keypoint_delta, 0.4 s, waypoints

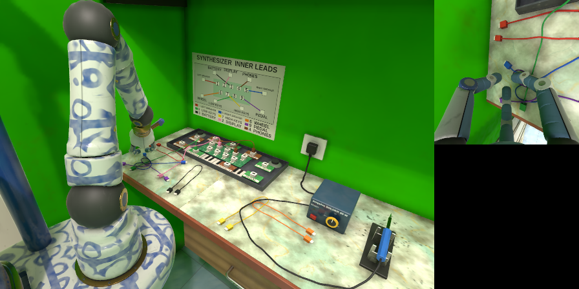R -289 486 860, -23 80 56, 30 60 -74, 21, tips 0 -19 147, 16 9 146, -16 9 146. Base. Camera 1427, 1 47 88, 100 -3 0

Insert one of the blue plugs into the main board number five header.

R493537541497495505500501500t500500499i500500500m500501500
